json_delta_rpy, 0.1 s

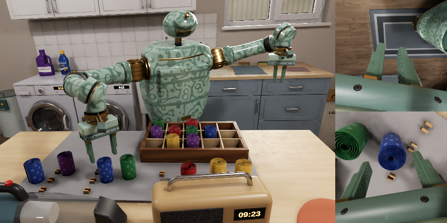R 510 -508 107, 0 0 -100, 22 -98 0, 64. L 433 340 213, 0 -1 -100, -69 -72 0, 20. Base. Camera 1189 -576 504, -85 38 -37, 42 91 -4

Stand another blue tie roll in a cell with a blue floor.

{"right": {"position": {"x": 0.0, "y": 0.0, "z": -8.9}}}
